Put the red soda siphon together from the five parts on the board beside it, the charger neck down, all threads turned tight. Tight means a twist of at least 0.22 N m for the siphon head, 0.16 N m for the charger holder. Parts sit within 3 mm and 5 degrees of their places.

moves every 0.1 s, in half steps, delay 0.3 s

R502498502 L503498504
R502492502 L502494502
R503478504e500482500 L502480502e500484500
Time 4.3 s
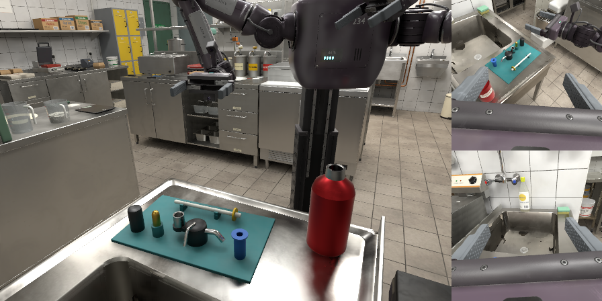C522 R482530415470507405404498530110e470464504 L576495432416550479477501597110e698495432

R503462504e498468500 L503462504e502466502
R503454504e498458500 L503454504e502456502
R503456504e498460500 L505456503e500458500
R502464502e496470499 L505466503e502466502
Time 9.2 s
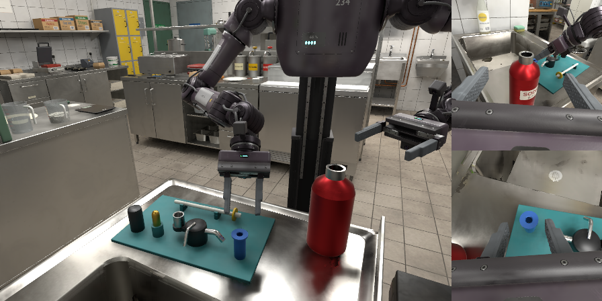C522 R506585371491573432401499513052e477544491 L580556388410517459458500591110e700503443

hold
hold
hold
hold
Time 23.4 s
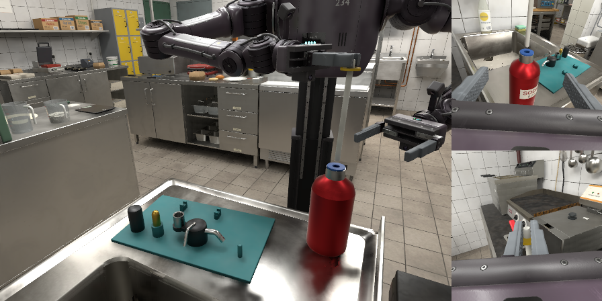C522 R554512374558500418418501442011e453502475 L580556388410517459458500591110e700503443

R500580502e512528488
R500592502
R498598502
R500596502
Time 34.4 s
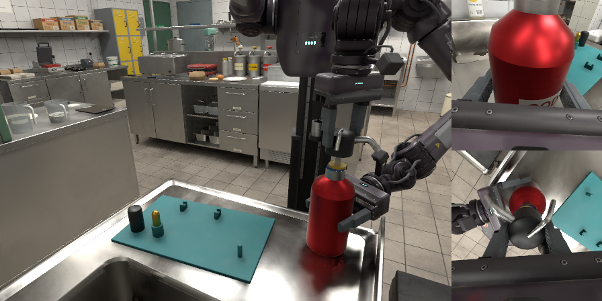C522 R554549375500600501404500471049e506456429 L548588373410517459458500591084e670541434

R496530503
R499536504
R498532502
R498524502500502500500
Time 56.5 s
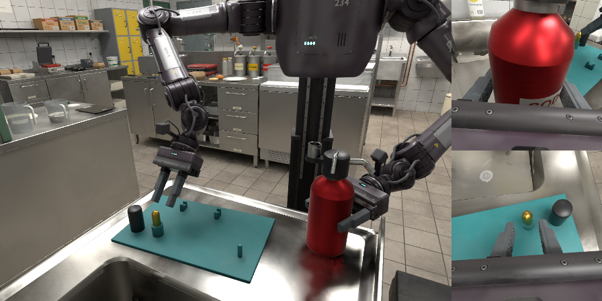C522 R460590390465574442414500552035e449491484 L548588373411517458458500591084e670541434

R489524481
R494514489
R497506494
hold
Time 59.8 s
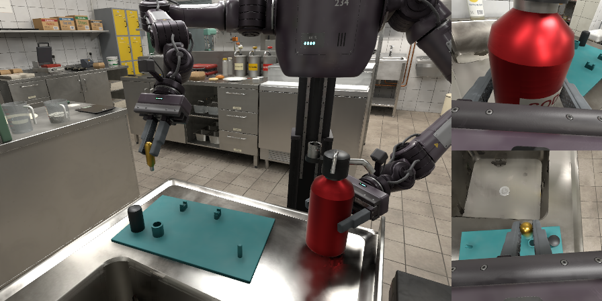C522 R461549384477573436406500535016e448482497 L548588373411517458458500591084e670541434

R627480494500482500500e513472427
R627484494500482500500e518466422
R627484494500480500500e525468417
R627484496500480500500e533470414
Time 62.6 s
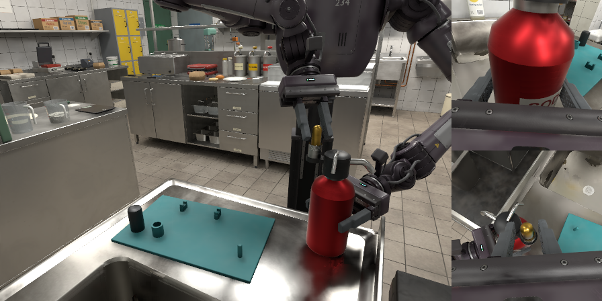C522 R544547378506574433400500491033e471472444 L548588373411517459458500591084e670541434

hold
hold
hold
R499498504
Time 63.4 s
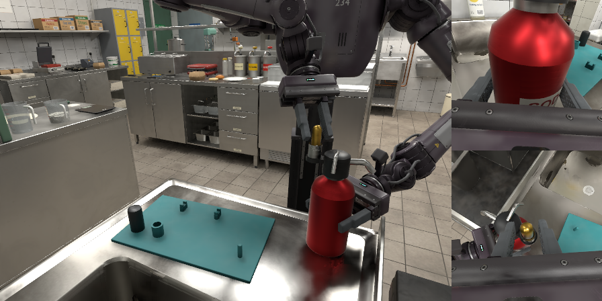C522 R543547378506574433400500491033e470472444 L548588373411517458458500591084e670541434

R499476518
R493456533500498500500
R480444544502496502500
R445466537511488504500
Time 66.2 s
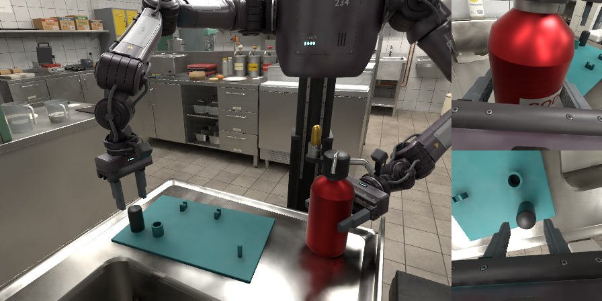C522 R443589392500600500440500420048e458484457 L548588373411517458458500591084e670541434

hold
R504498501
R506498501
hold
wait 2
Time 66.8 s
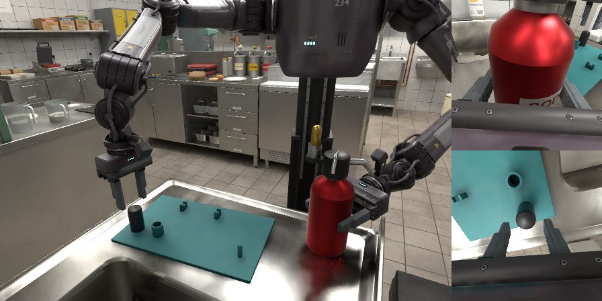C522 R443589392500600500439500420048e459484457 L548588373411517458458500591084e670541434

R503506504
R503518504
R501532504500500502500
R501542504
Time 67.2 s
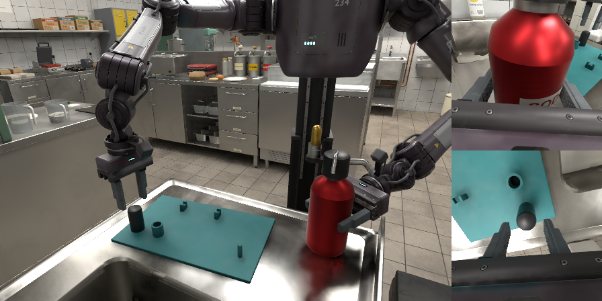C522 R443589392500600500439500420048e459484457 L548588373411517458458500591084e670541434

R503536504
R502522502500500500500
R502510502
hold
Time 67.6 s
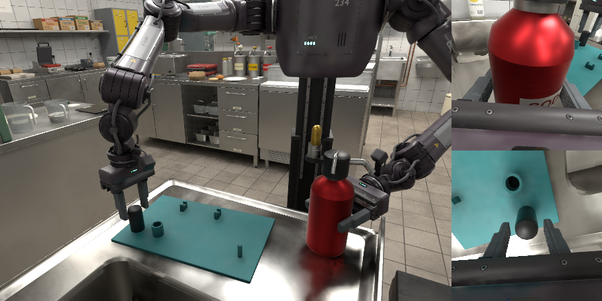C522 R443597392500600500439500420048e460489455 L548588373411517458458500591084e670541434

hold
hold
R503498504500500500472
R502500502
hold
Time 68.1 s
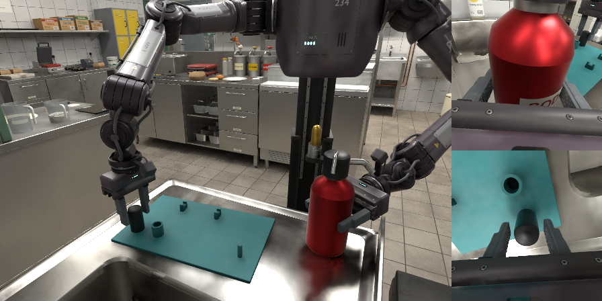C522 R443599392500600500439500420048e461490454 L548588373411517458458500591084e670541434

hold
R503498504
hold
hold
R503496504
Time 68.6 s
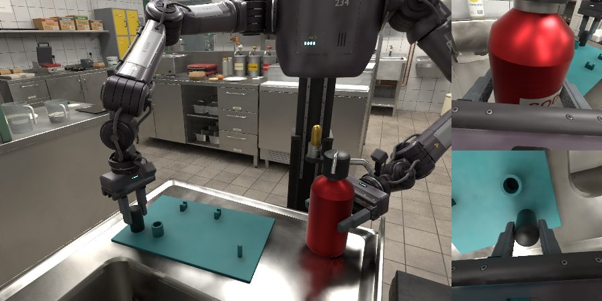C522 R443599392500600500439500420032e461490454 L548588373411517458458500591084e670541434

R503484504500498500500
R500468502500496500500
R500440502500490500500
R502414502500486500500
R502394502500484500500
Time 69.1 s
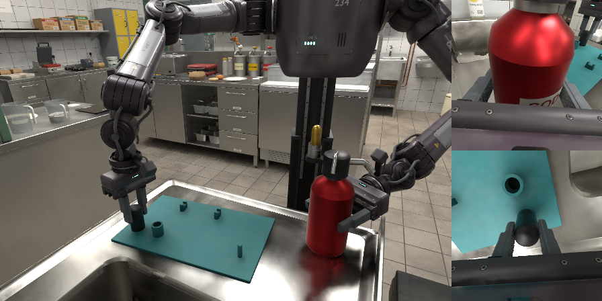C522 R443597392500600500440500420032e460488455 L548588373411517458458500591084e670541434

R503384504502480500500
R503378504502480500500
R504378501500480500500
R510380500500478500500
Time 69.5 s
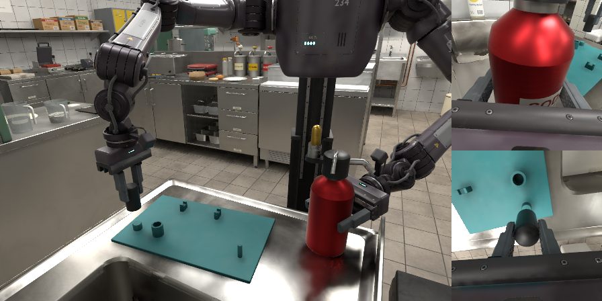C522 R443578392500600500450500414032e457477460 L548588373411517458458500591084e670541434

R520382501502476500500e518440499
R546394497502472500500e526434496
R574410494500470502500e533430493
R598438493500468502500e533442491
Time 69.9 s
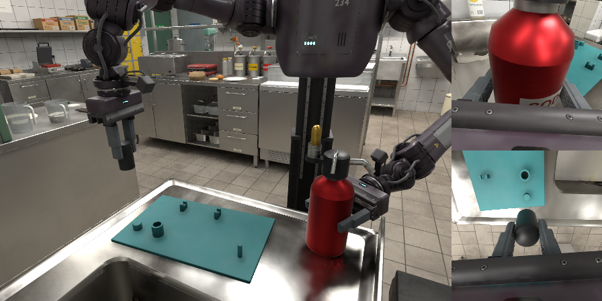C522 R444552392500600500465500406032e458464464 L548588373411517458458500591084e670541434

R612462491500468500500e530462483
R618478490502470498500e529476475
R620484489500472498500e536470472
R620486489500470500500e542468469
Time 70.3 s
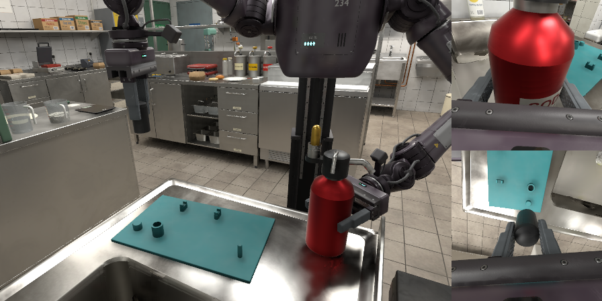C522 R461535390499600500488500401032e464452463 L548588373411517459458500591084e670541434

R620486491500470500500e543478463
R620486489500470500500e544486461
R620486489500470498500e550488458
R620486489500470498500
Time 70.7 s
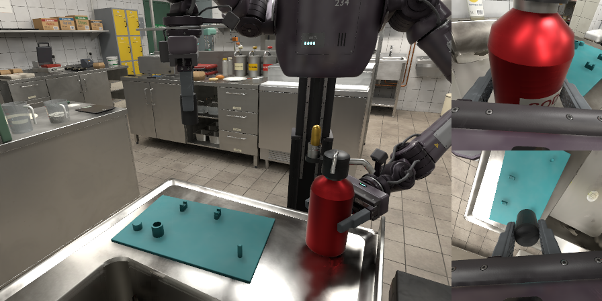C522 R488531387499600500511500401032e472445458 L548588373411517459458500591084e670541434

R620486489500470500500
R620486489500470500500e575478462
R616488490500472498500e580476467
R604496492500476498500
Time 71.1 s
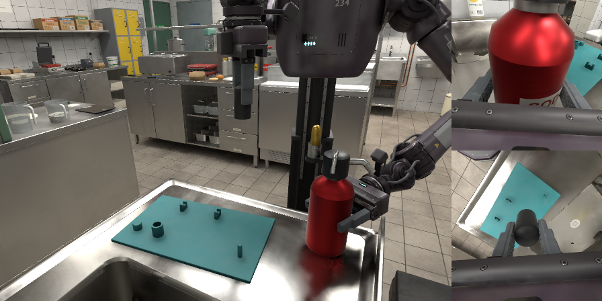C522 R514528384499600500533500406032e484442449 L548588373411517459458500591084e670541434

R586508493500480500500
R552518496500488500500
R524522500
R505514503
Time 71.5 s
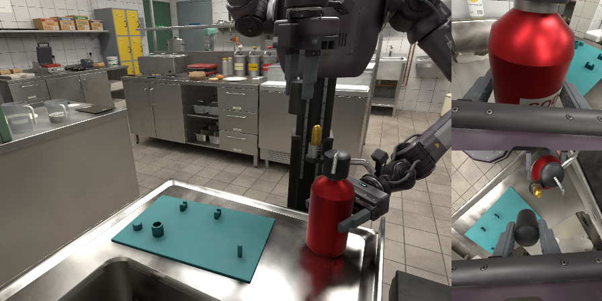C522 R538527381499600500551501414032e499439442 L548588373411517459458500591084e670541434

R497502505498500498500
hold
R498498502
R500500502
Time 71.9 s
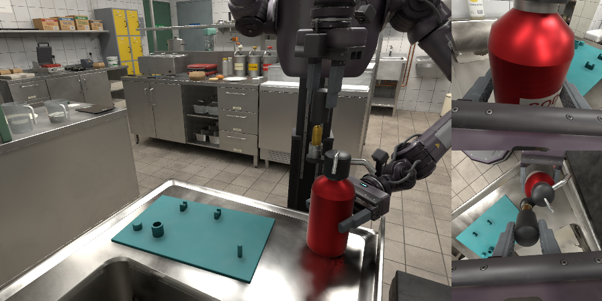C522 R544531380499600500555501416032e501441440 L548588373411517459458500591084e670541434

R498508502
R497518505
R497530505
R496536503
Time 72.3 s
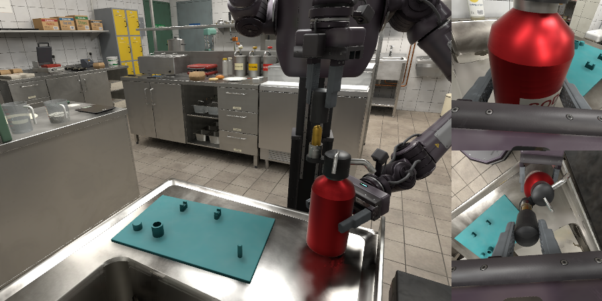C522 R544531380500600500555500416032e500441440 L548588373411517458458500591084e670541434

R499540504
R499538504
R499530504
R498522502500502498500
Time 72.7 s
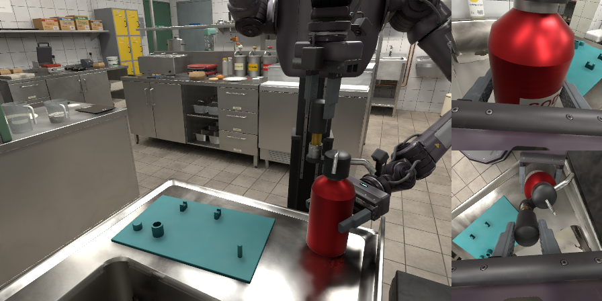C522 R543538380500600500555500416032e500445438 L548588373411517458458500591084e670541434

R498512502500514498500
R499504504500534500500
R498504502500570500500
R498504502500600500500
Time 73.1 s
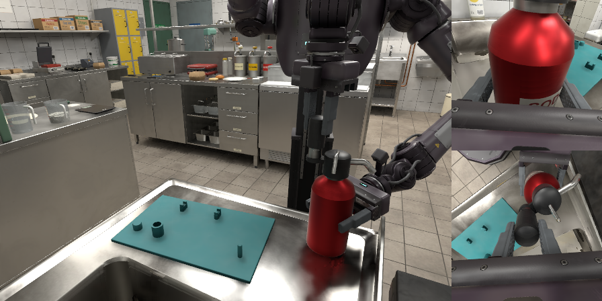C522 R543544380500600500553500415032e499448436 L548588373411517458458500591084e670541434

R498504502500612500500
R498504502500616500500e494526489
R498504502500616500500e499512494
R498504502500616500500e504504497
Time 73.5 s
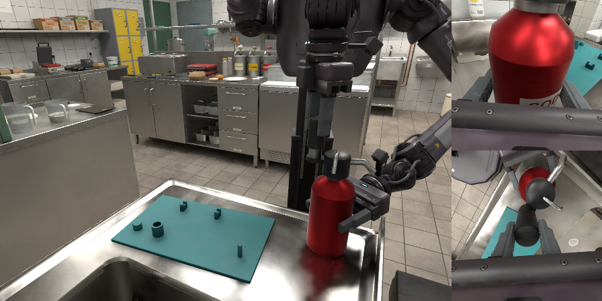C522 R544544380500600500498500400032e496453434 L548588373411517458458500591084e670541434

R498504502498616500500e501506496
R498504502498616500500e504502497
R498504502500616500500e502504498
R500504502498616500500e504504497
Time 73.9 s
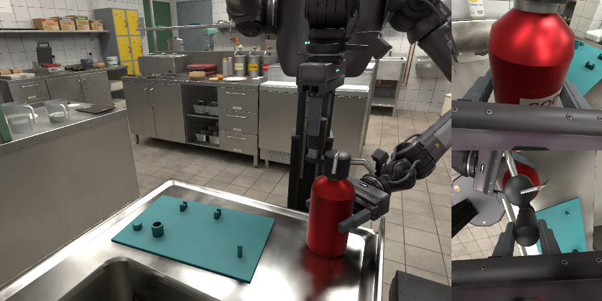C522 R543544380500600500422500437032e496454434 L548588373411517458458500591084e670541434

R498504502498616500500e502504498
R498504502498616500500e501506496
R500504502498616500500e504502497
R500504502498616500500e503506495
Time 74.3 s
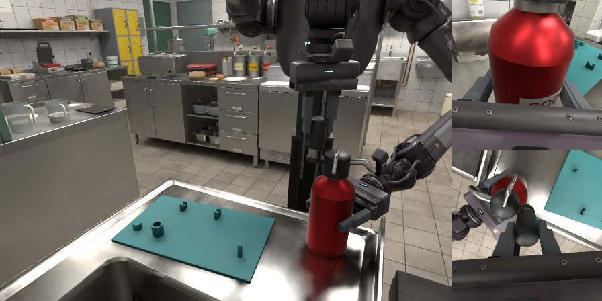C522 R543544380500600500402500520032e496454434 L548588373411517458458500591084e670541434

R500504502498616500500e504502497
R498506502498616500500e505504495
R500504502498616500500e503504495
R500504502498616500500e504502497
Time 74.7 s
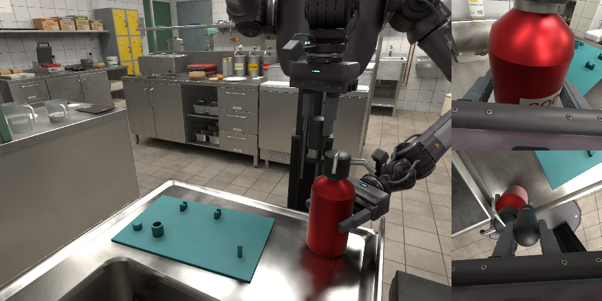C522 R543544380500600500452500588032e495454434 L548588373411517458458500591084e670541434

R500504502500616500500e503506495
R500504502498616500500e506502497
R500504502498616500500e502504498
R498504502500616500500e502504498
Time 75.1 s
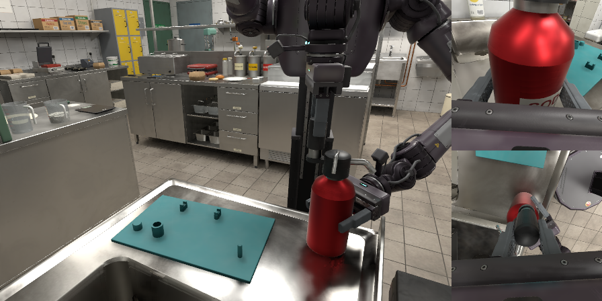C522 R543544380500600500537500593032e495454434 L548588373411517458458500591084e670541434

R500504502500616500500
R500504502500610500500e496522490
R498504502500576500500
R498504502498540500500
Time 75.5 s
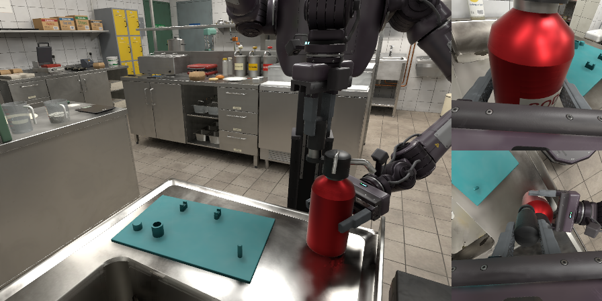C522 R543544380500600500595500531032e495455434 L548588373411517458458500591084e670541434

R498500502500518500500
R498494502e510490500
hold
hold
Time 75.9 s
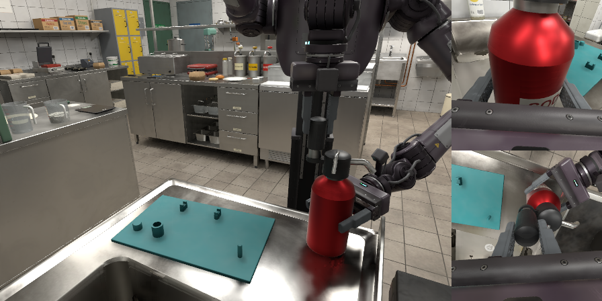C522 R543545380500600500599500483032e494457433 L548588373411517458458500591084e670541434

hold
R499496504498500500510
R499500504
hold
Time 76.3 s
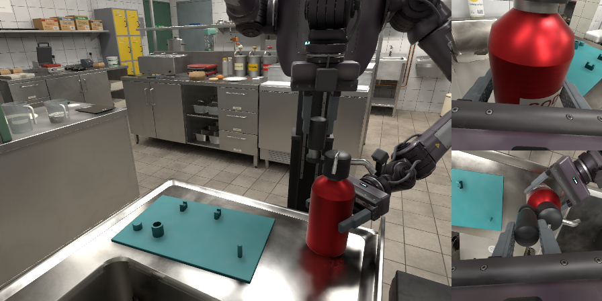C522 R543544380500600500598500482032e495455434 L548588373411517459458500591084e670541434

R498500502500498500500
R500500502500484500500
R500500502500466500500
R499500504500432500500
